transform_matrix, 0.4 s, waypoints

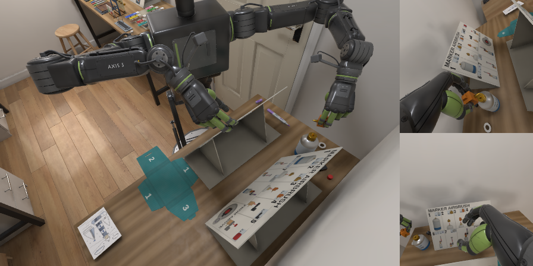R 460 -14 382, 5 64 -77, 100 -8 0, 40, tips 15 19 124, 24 74 125, 6 74 125, -10 40 66, -21 39 60. L 470 339 222, 2 -1 -100, -76 65 -2, 19, tips 15 -29 124, 24 -64 125, 6 -63 125, -10 -41 57, -22 -41 51. Base. Camera 814 -165 825, -59 11 -80, 30 95 -9
right matrix: 0.058 0.997 0.052 0.460 0.768 -0.078 0.635 -0.014 0.637 0.003 -0.771 0.382; gripper: 0.040; thumb: 0.015 0.019 0.124; index: 0.024 0.074 0.125; middle: 0.006 0.074 0.125; ring: -0.010 0.040 0.066; little: -0.021 0.039 0.060
left matrix: -0.654 -0.756 0.019 0.470 -0.757 0.654 -0.007 0.339 -0.007 -0.019 -1.000 0.222; gripper: 0.019; thumb: 0.015 -0.029 0.124; index: 0.024 -0.064 0.125; middle: 0.006 -0.063 0.125; ring: -0.010 -0.041 0.057; little: -0.022 -0.041 0.051
base: 0.000 0.000 0.000

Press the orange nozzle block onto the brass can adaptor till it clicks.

right matrix: 0.058 0.997 0.052 0.460 0.768 -0.078 0.636 -0.014 0.638 0.003 -0.770 0.382; thumb: 0.015 0.020 0.124; index: 0.024 0.075 0.125; middle: 0.006 0.075 0.125; little: -0.021 0.039 0.059
left matrix: -0.785 -0.619 -0.009 0.478 -0.619 0.785 -0.004 0.322 0.009 0.002 -1.000 0.217; gripper: 0.005; thumb: 0.016 -0.042 0.120; index: 0.023 -0.058 0.123; middle: 0.006 -0.056 0.123; ring: -0.010 -0.042 0.056; little: -0.021 -0.042 0.051
